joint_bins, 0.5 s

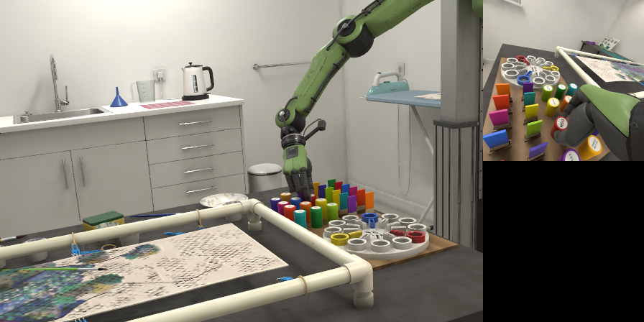R joints -45 50 37 44 82, 53 -615 55, 13 23 -97, 87 -49 0, 15, tips 15 26 125, 15 67 126, 6 43 74, -10 40 66. Torso joints 863. Base. Camera 1370 -1036 450, -96 18 -21, 20 98 -7

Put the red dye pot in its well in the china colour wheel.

89 166 167 128 172 0 129 139 125 129 117 125 128 128 123 128 128 124 128 128 128 128
